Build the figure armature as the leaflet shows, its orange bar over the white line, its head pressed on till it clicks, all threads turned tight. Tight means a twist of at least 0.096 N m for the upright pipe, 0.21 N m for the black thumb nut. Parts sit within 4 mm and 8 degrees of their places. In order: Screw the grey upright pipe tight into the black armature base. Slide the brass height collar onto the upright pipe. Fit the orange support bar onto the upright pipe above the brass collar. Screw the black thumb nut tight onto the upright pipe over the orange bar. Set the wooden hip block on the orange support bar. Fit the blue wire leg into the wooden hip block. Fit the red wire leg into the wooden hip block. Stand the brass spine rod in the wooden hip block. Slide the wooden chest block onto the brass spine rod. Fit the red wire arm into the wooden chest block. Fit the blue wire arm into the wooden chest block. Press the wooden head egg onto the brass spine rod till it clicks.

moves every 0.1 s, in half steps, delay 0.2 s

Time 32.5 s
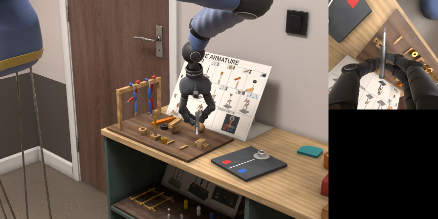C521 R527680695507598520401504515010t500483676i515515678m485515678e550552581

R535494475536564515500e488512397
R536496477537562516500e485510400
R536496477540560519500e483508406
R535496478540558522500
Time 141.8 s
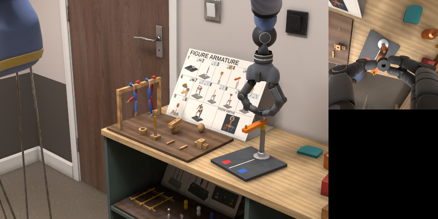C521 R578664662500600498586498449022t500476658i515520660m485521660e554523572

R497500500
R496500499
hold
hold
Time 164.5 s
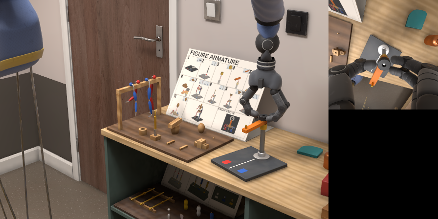C521 R580670667499600499586500449028t500474658i515525660m485524660e554528577

R497496500500578500500t500498500i500501500m500495500
R497498500500594500500t500499499i500499499m500499499
R497498500501602499500t500502498i500497498m500498498e499524499
R499496501501606499500t500505497i500495498m500497497
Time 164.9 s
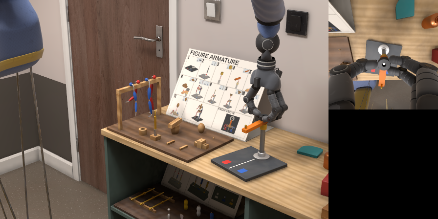C521 R581670667499600499557500418024t500475659i515523660m485521661e554530576

R500496500500606500500i500496499m500496498
R499496499500604500500t500504499i500496499m500496499
R499496499500602500500
R499496499500602500500t500504499i500496499m500495499e497522500
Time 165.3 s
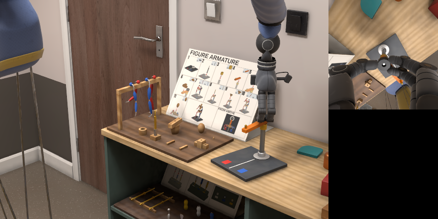C521 R581670667499600500485500401021t500477657i515521659m485520659e553534574

R499496499500600500500
R499496499500600500500
R497498497500600500500i500496498
R497498497501600499500e499516501
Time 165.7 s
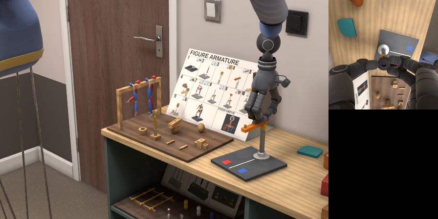C521 R581670667499600500417499444021t500477658i515521660m485520660e552539572

R497498497500600500500
R497496497500600500500
R496496499500600500500
R496496499500600500500
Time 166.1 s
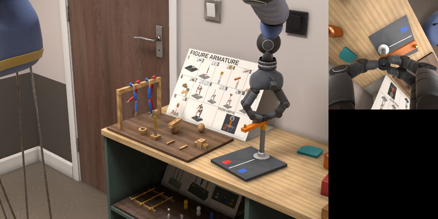C521 R581670667499600500400499504021t500477658i515520660m485520660e552541571

R494496497500600500500
R494496497499600499500e496520501
R494498497499600499500
R494498497500600500500
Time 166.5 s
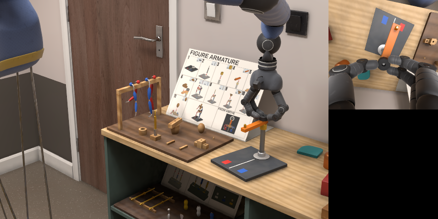C521 R581670667499600500435500576021t500477658i515520660m485520660e551546569

R494498497500600500500e496516501
R494498497500600500500
R494498500500600500500
R494498500500598500500
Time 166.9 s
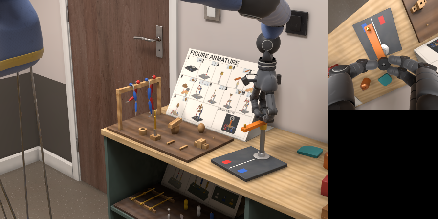C521 R581670666499600500493500600021t500477658i515520660m485520660e550549569

R494496500500592500500
R494496500500560500500
hold
hold
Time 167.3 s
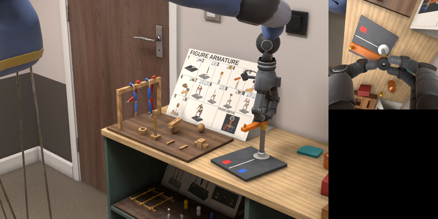C521 R581670666499600500557500582021t500477658i515521660m485520660e549552568

hold
Rt500502499i500498499m500497499
R496498499500492500500t500499500i500499500m500499500e503496511
R496498499500468500500t500498500i500502500m500502500
R497496500499440499500t500497500i500503500m500503500
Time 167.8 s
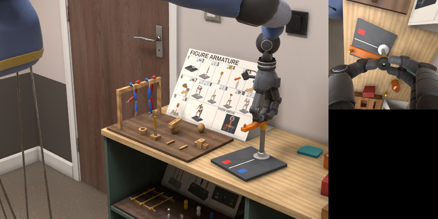C521 R581670666499600500560500580021t500477658i515521660m485520660e549553568

R497496500500416500500t500496500i500504500m500504500
R497496500500404500500t500497500i500504500m500504500
R499496499500400500500m500503500
R500496500500400500500m500503500e504484513
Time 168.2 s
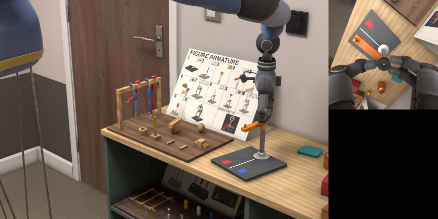C521 R581671666499600500518500598028t500473658i515524660m485523661e550551568

R500496500500400500500
R499496501501402499500
R497496500499402499500
R497496500499402499500e503484514
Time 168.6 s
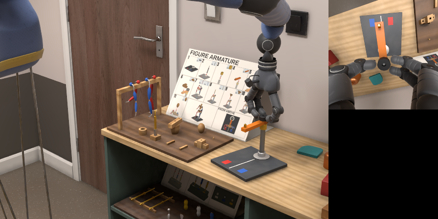C521 R581670666499600500448499585032t500472658i515526660m485526661e551547569

R497496503500400500500
R499496501500400500500
R497496500500400500500t500500501
R497496500500400500500
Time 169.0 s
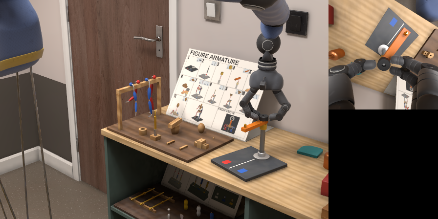C521 R581670667499600500405499530032t500472658i515526660m485527661e551544570

R496496501500400500500m500500499e503482514
R497496503501398499500
R496496501501396499500
R494496500500396500500
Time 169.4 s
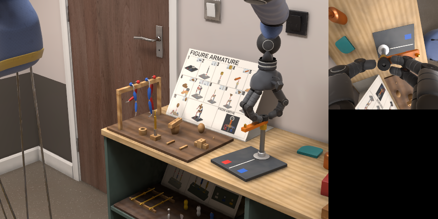C521 R581671667499600500409499459032t500472659i515526660m485527660e552541572

R494496500500398500500
R496496501500396500500e503480520
R496496499500396500500
R497494500501398499500
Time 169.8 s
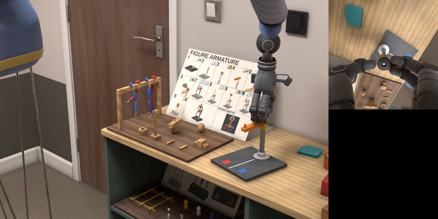C521 R581671667499600500462500408032t500472659i515526660m485527660e553537573

R496496499500398500500
R496496499500396500500
R496496499500396500500
R497496497501396499500e503480517
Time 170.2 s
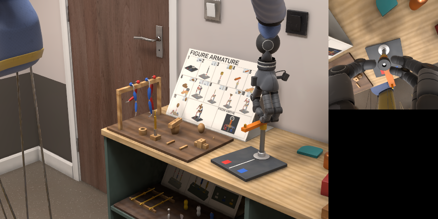C521 R581671667499600500535500406032t500472659i515526660m485527660e553532575

R496496499501412499500
R496494499500452500500
R496496499500484500500
hold
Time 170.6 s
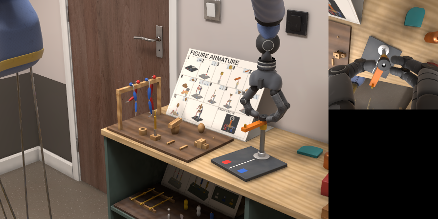C521 R581670667499600500586501449032t500472659i515526660m485527660e554528577

hold
R497496500499502499500t500505500i500495500m500495500
R497496500499508499500
R496496501500528500500t500505500i500495500
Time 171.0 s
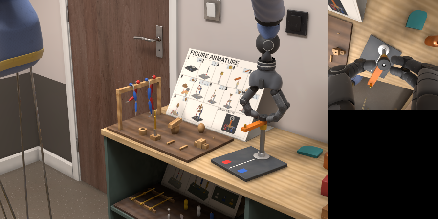C521 R581671667499600500587501451032t500472659i515526660m485527660e554527577

R497496500500554500500t500503500i500495500m500495500
R499496499500578500500t500499500i500498500m500495500
R497496500500596500500t500497499i500500499m500499500
R497498500500604500500t500501498i500499499
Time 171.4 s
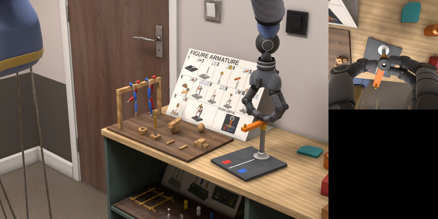C521 R581670667499600500571500429022t500477659i515521661m485521660e554529577

R499498501500604500500t500504497i500497498m500498498e497522500
R499496499500604500500t500506498i500495498m500496498
R497496500501604499500
R499496499501604499500i500495498
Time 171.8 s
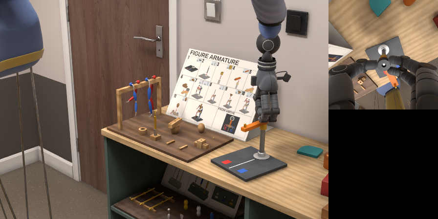C521 R581671667499600500504500400022t500476658i515521660m485521660e553533575

R499496499500602500500
R497496500500602500500i500495498e497518503
R497496500500600500500m500496498
R497496500500600500500t500505498
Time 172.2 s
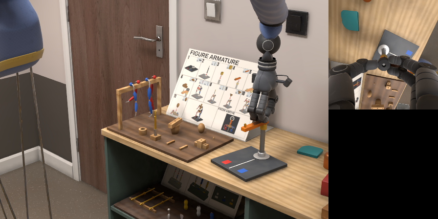C521 R581671667499600500435499424021t500477658i515521660m485520660e553538573

R497496497500600500500
R497496497500600500500
R497496497500600500500e497518500
R496496499500600500500
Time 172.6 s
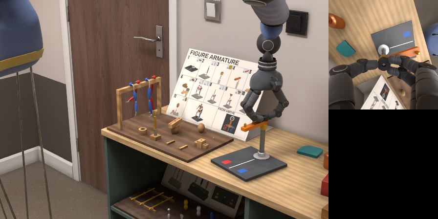C521 R581671667499600500401499486021t500477658i515521660m485520660e552541571

R496496499500600500500
R496496499500600500500
R496496499499600499500
R496496499499600499500e496516501
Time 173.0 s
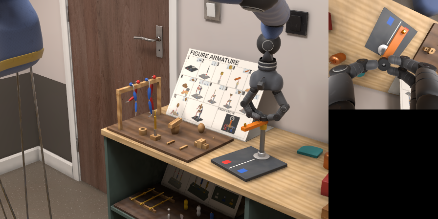C521 R581671667499600500417499556021t500477658i515520660m485520660e551545570

R496496499500600500500
R496496499500600500500
R496496499500600500500
R496496499500600500500e496516501
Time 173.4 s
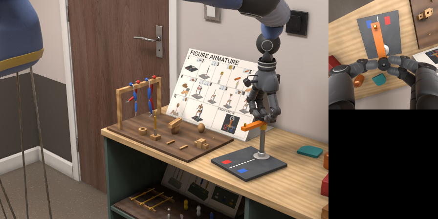C521 R581671666499600500484500599021t500477658i515520660m485520660e550549569

R496496499500600500500
R494496500500592500500
R496496499500560500500
R497496500
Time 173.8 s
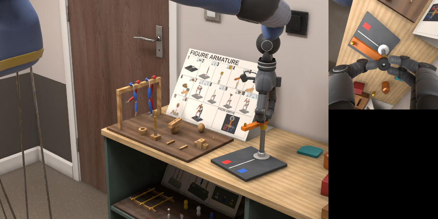C521 R581671666499600500552501586021t500477658i515521660m485521660e549552568

R497496500499504499500
hold
hold
R497496500500498500500t500503498i500496498m500497499
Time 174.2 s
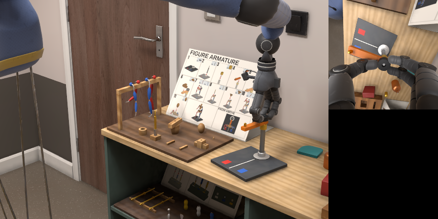C521 R581671666499600500561501580021t500477658i515521660m485521660e549553568

R496496499500492500500t500501500i500498500m500499500
R497496497500468500500t500499500i500501500m500501500
R499496499500440500500t500498500i500502500m500502500e503490508
R499496499500418500500t500496500i500504500m500504500
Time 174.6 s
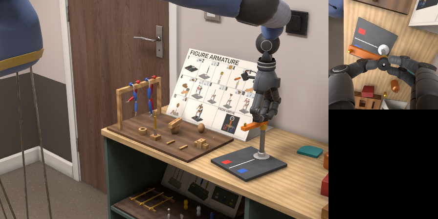C521 R581671666499600500552501585022t500477658i515521660m485521660e549553568

R497496500500408500500t500496500i500504500m500504500
R497496500500402500500t500497500m500504500
R499494501500400500500e504482510
R500496500500400500500
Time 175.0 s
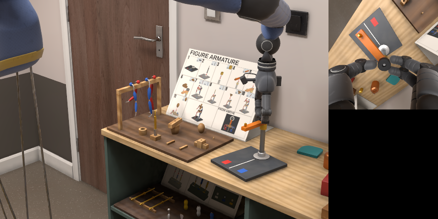C521 R581671666499600500500500600029t500473658i515525660m485524660e550550568

R500496500500402500500
R497498500499402499500
R497496500501402499500
R497496500501402499500
